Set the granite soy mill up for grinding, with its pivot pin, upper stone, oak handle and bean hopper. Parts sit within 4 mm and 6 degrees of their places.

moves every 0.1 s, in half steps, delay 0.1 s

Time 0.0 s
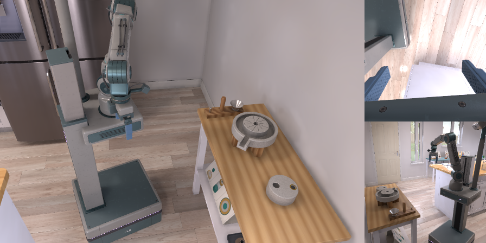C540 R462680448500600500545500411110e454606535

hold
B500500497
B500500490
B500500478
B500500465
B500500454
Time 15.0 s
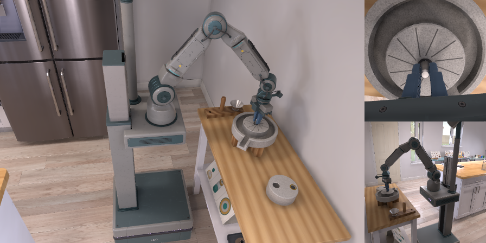C540 R612733527500600500541500409013e546619546

R500510500
R500504500
hold
hold
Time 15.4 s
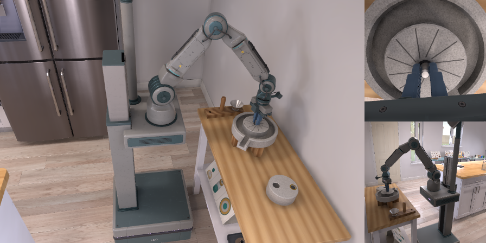C540 R612735527500600500541500409013e547620546

R500502500500500500521
hold
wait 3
R500500500
hold
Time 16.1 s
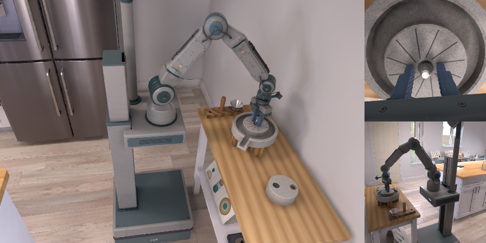C540 R612735528500600500541500409034e547620546

hold
R500500500
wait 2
R500480500
R501458497500500500540
R507446481500496500540
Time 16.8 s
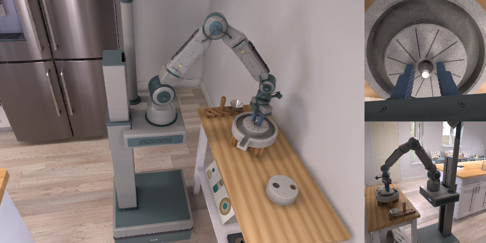C540 R612735528500600500541500409034e546620546

R512450461500492500540
R522468430500482500532
R529486407500470500500e526514461
R533504392500460500500e541526452
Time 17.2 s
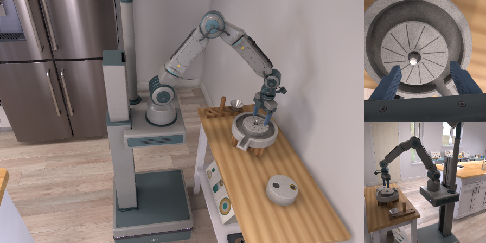C540 R614724520500600500546500411086e544617542

R536514390500454500500
R533522392500454500500
R533526392500454500500
R533530392500454500500
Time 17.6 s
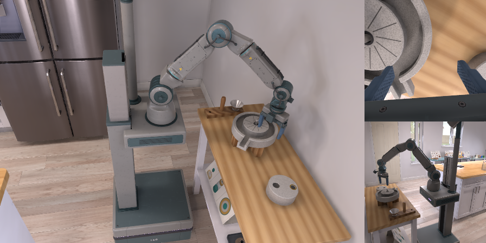C540 R621726499500600500570500429096e552623531

R534534393499452498500
R533536396501452497500
R532540399499452498500
R532544399499454498500
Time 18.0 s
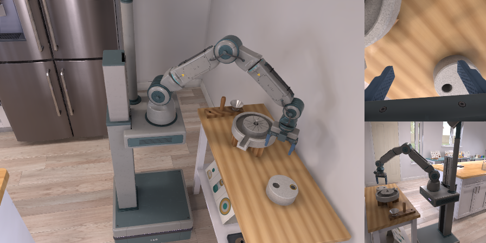C540 R627733477500600500590500456096e560633516

R531548401500456500500
R529554402500464500500
R527558412499474498500
R520556435499486498500
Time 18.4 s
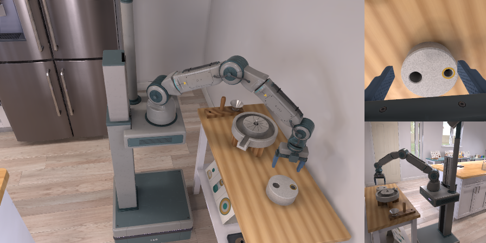C540 R633742457499600500599501484096e566648501

R512546461e517554476
R508528483
hold
hold
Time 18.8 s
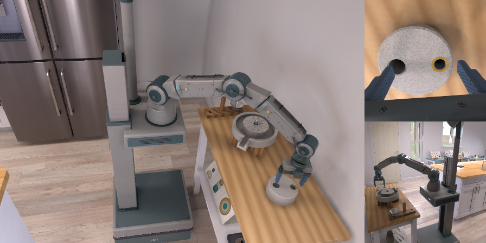C540 R636752447499600500600501491096e569660494

hold
hold
R504506498500502500500
R505514496
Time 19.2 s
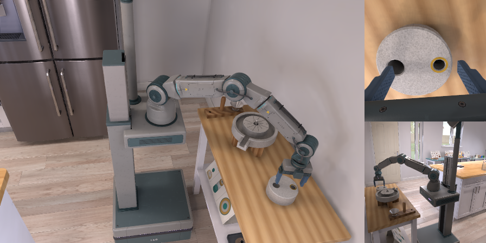C540 R636751447500600500600500490096e569660494

R505518496
R501520497
R500526500
R500536500
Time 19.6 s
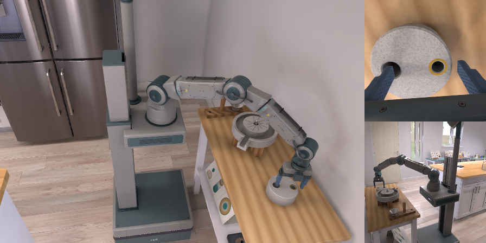C540 R637754447500600500599500490096e570663494

R500538500
R500528500
R498516501
R500506500
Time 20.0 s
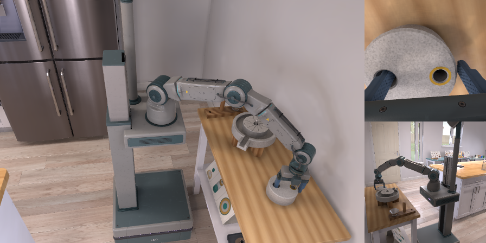C540 R637761447500600500599500490096e571667493

hold
R500498500500500500460
R500500500500500500460
R500500500500500500490
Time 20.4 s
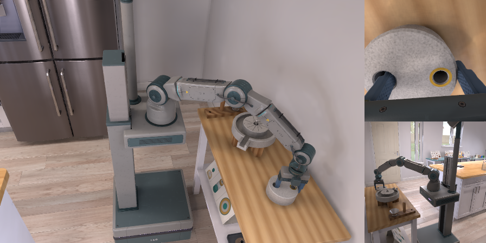C540 R637762447500600500599500490086e571667493

R500500500500500500490
R500500500500500500490
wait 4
R499478503500502500500
R498452505500504500500
R494414516500518500500
R490386529500532500500
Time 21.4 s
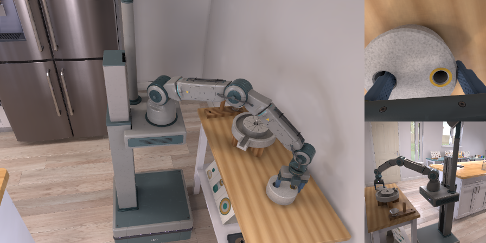C540 R637761447500600500599500488086e571665493

R485382543500546500500
R481404549499552503500
R478422552499554503500
R477436555501554502500
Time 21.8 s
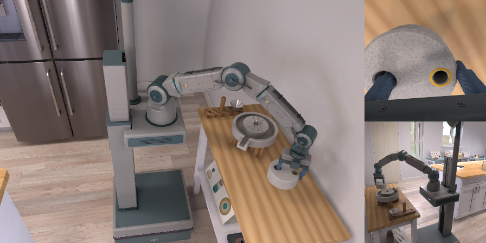C540 R634742454501600500592499461086e567650501

R478440557501556502500e487450557
R477442559501556502500
R475446563501554502500
R474450566501554502500
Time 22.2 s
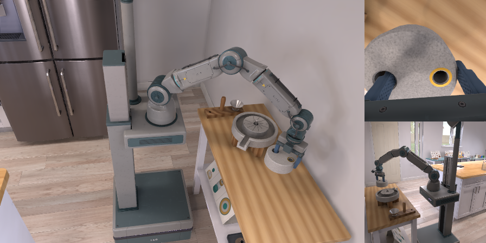C540 R630732465501600499570499428086e564639513

R473454564504554503500
R474458567504554503500
R473460568503556501500
R471462569501556502500
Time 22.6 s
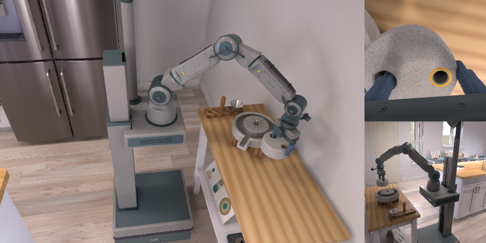C540 R626725478500600499538499407086e559630523

R471464569503554501500
R474468570503554501500
R474470570502556499500
R472472571503556501500
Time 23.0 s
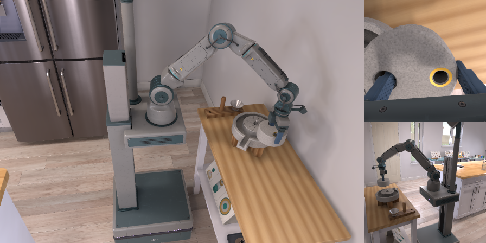C540 R621720492500600499499499400086e553624534

R471474574503554501500e469480548
R470478576503552501500
R468484591502548499500
R464492597504538498500
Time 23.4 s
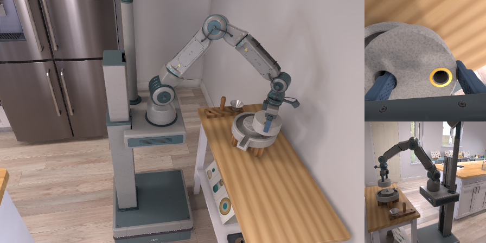C540 R615718506499600499461499408086e546619545

R467504580504522498500
R478514552
R491510522502502499500
hold
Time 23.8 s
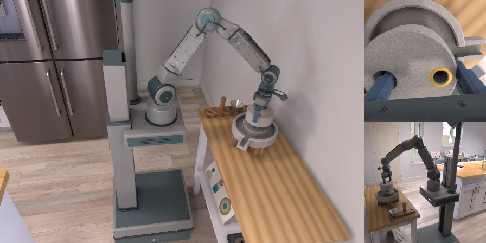C540 R610719521500600499445499416086e540616551

hold
hold
R498488501
R498492501
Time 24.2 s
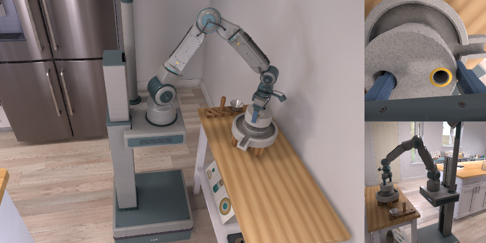C540 R609721523499600499445499417086e540616552

R498496501504500498500
R498500501
R498500501
R498500501
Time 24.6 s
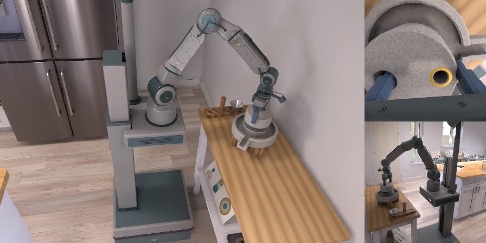C540 R609723523499600500445500417086e541617552

R498500501
R497500499
R497500499
R498500501
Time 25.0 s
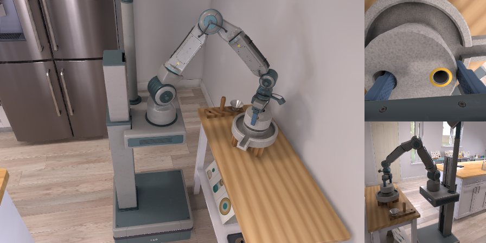C540 R609725523499600500445500417086e542618552

R498500501
R498500501
R498500501
R498500501
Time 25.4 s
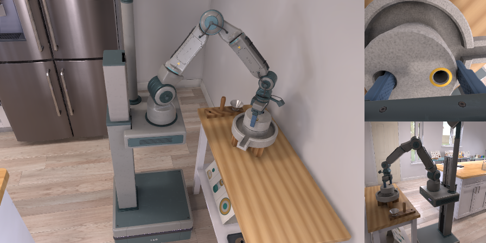C540 R609728523499600500445500417086e543618552

R500498500
R498496501502500499500
hold
hold
R498506501500500500510
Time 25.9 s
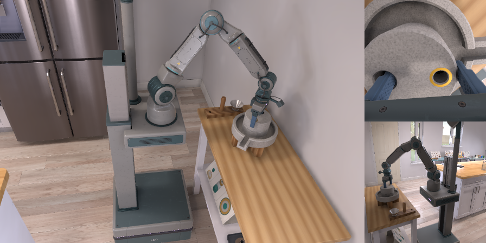C540 R609728523500600500445500417086e544618552

R498504501
R498502501
hold
hold
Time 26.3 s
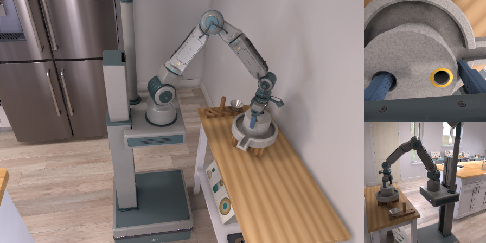C540 R609729523500600500445500417096e544619552

hold
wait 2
R500480500
R500460500
R500440500
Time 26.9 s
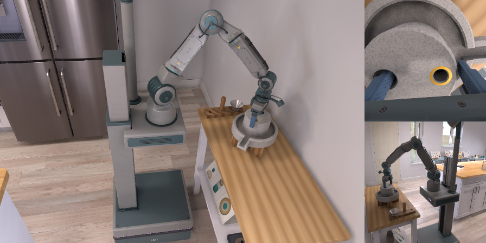C540 R609727523500600500445500417096e543618552

R499434503500500500460
R492442517500498500460
R483458535500496500460
R468478564500492500482
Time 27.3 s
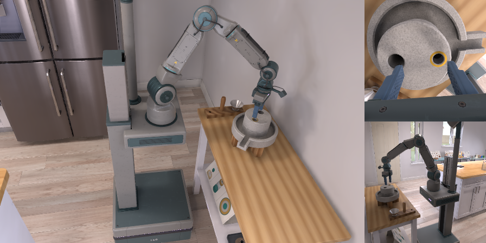C540 R608716524500600500445500416066e536614551

R459492586500486500500
R451504598498482501500e450482521
R450512601501480502500
R451520598501480502500
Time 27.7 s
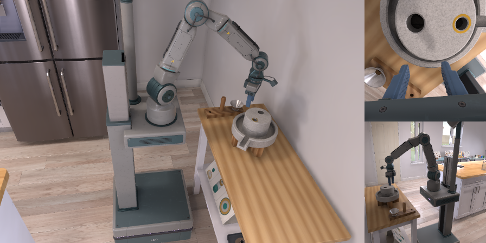C540 R600714542500600500454500411048e527610553

R451524596500480500500
R451526598500478500500
R451530598500478500500
R454536595501478502500
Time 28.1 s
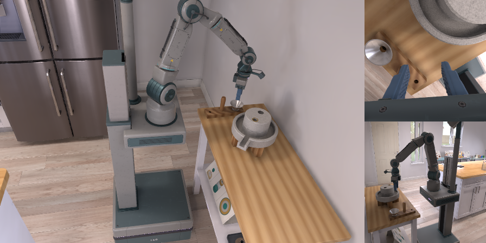C540 R590719562500600500467500405048e520608556

R455540592500480500500
R456546589500484500500
R459550581502488499500
R470550558
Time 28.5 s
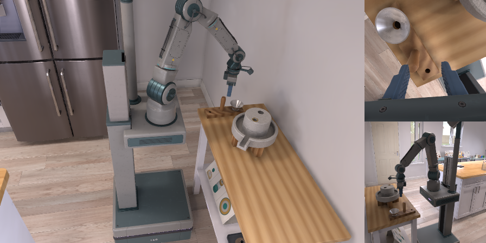C540 R581727580500600499479499402048e519609562

R482544533
R493526514501500502500
R497510504
hold
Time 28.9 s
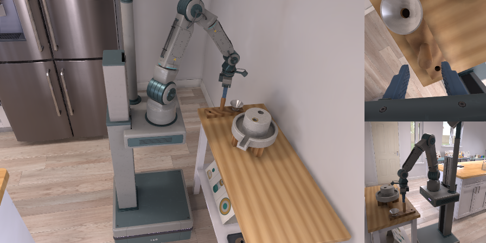C540 R578735587500600500481500402048e521612568

hold
hold
R498532501
R498562501
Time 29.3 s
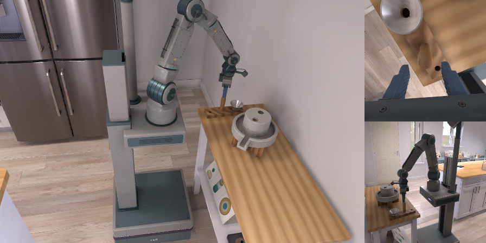C540 R578735587500600500481500402048e521612568

R498570501e536530538
R500552500
R497528499
hold
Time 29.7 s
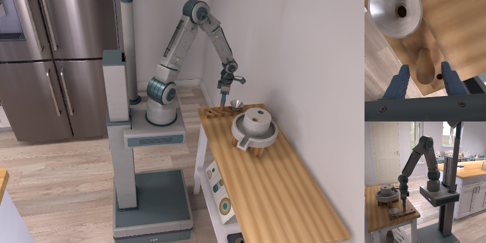C540 R578747587500600500481500402048e527617574

hold
hold
R500500500500500500460
R502500499500500500460
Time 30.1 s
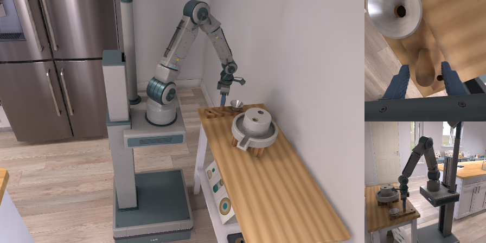C540 R578748587500600500481500402048e528618575

R500500500500500500461
hold
R500500500
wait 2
R500478500
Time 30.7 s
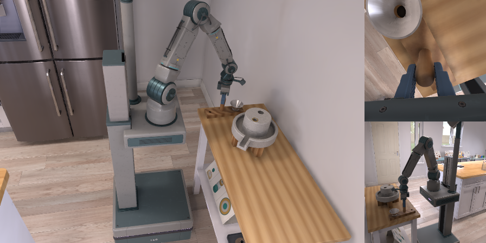C540 R578748587500600500481500402026e528618575

R502454499
R505424491
R508406480
R517398461
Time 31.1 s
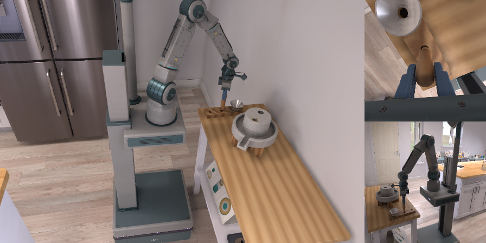C540 R578737586500600500481500402026e523614571

R524402442
R532412427
R535420419
R537428414
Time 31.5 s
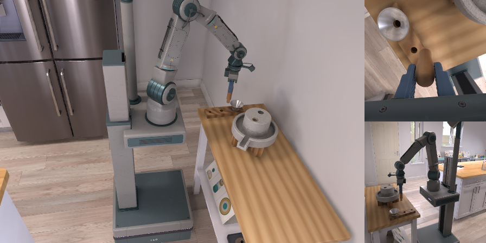C540 R583718574500600500481500402026e516607559

R538432411
R540438408
R541444405
R542448402
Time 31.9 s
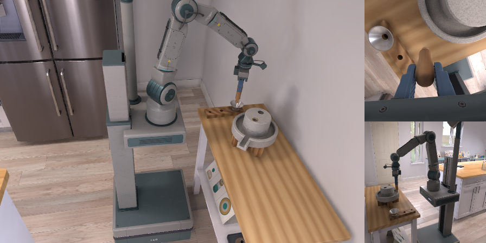C540 R590706558500600500481500402026e513605550

R543452400
R544460397
R546472396
R543490400e548516504
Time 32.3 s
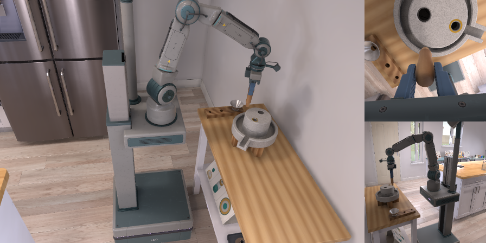C540 R599696536500600500481500402026e517606547

R539508409e554520506
R527526436
R516536464
R505528487
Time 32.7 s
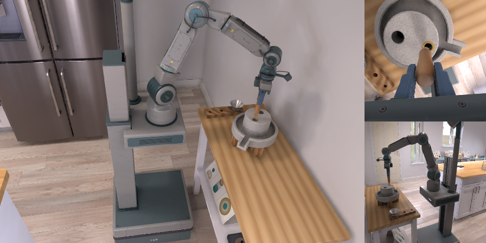C540 R606698520499600500481500402026e527609547

R501512497
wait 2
R498500501
R497502499
R497506499
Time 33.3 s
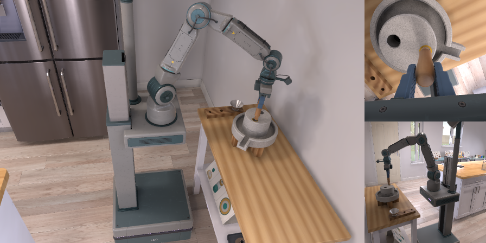C540 R606701519500600500481500402026e530610547

R497510499
R498512501
R500512500
R500512500
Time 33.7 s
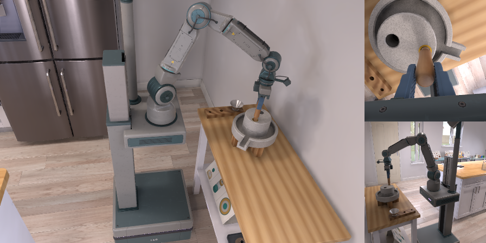C540 R606702519500600500481500402026e530610547

R500512500
R500512500
R500512500
R500512500
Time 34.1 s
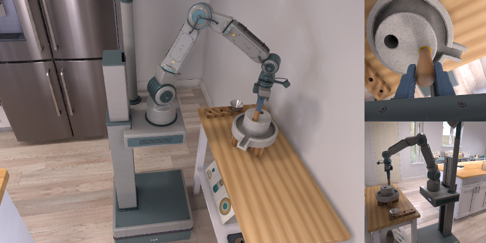C540 R606705519500600500481500402026e531611548

R500512500
R500512500
R500512500
R500510500
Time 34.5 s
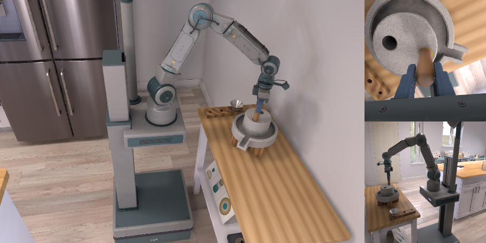C540 R606707519500600500481500402026e532611548

R500508500
hold
hold
R500504500500500500522
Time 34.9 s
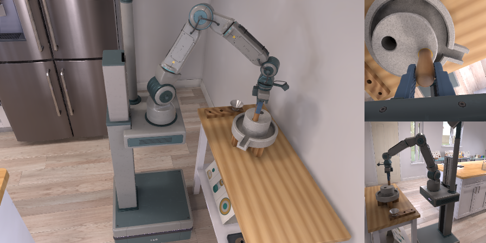C540 R606708519500600500481500402026e532612548

R502502499
R502500499
hold
hold
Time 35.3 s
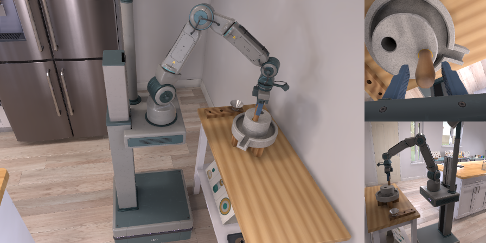C540 R606709519500600500481500402048e533612548

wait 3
R500478500
R500454500
R498430505
R498424514500498500540
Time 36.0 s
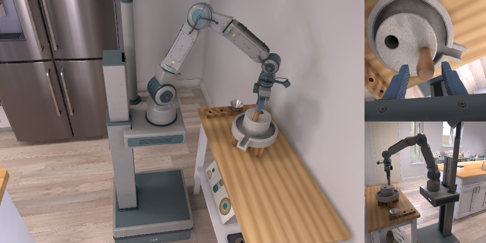C540 R606703519500600500481500402048e531611547

R498436543500496500540
R494462571500496500535
R492494599500494500500
R491520611500492500500
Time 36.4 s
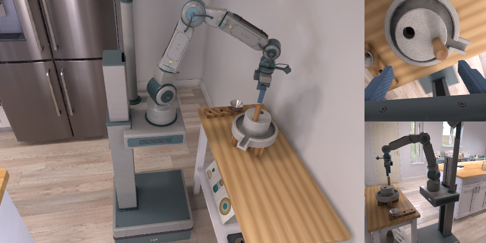C540 R605692529500600500483500401098e524608547

R490540613500488500500
R491552611500488500500e502506537
R491558606501488502500e509512542
R491564602501490502500e514514544
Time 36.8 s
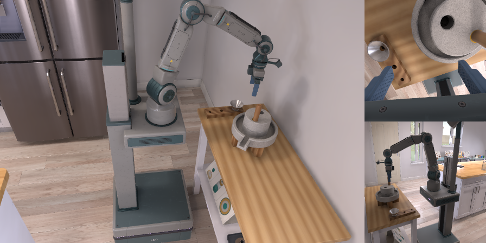C540 R603700551500600500491500400098e522608552

R491568597500490500500e517518545
R490574596502490499500
R490580591502488499500
R494584585500488500500
